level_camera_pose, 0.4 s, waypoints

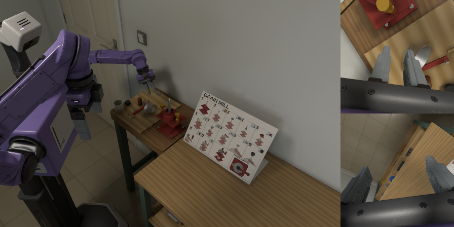R -216 483 526, 0 100 0, 7 0 100, 94. L -108 896 1222, 32 93 -19, -95 31 -7, 26. Base. Camera 1085, 0 66 75, 100 1 0
R446621381500600500507500600094 L473724556532593481405531493026 B500500500

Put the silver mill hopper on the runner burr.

L461738568543587477410540481026
